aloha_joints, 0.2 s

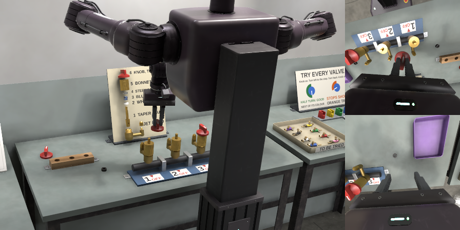R joints 96 74 -123 131 -68 -17 -36, 305 -278 155, 0 0 -100, 0 -100 0, 64. L joints 96 24 -113 128 -71 -8 -5, 298 68 187, 0 0 -100, 29 96 0, 12. Torso joints 845. Base. Camera -1121 741 896, 82 -42 -40, -43 -90 6
[1.672, 0.426, -1.964, 2.239, -1.238, -0.146, -0.092, 0.11, 1.675, 1.291, -2.144, 2.294, -1.182, -0.288, -0.629, 0.58, 0.845, 0.000, 0.000, 0.000]

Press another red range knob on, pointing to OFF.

[1.676, 0.242, -1.944, 2.197, -1.231, -0.119, 0.200, 0.00, 1.669, 1.286, -2.147, 2.290, -1.174, -0.292, -0.631, 0.58, 0.848, 0.000, 0.000, 0.000]
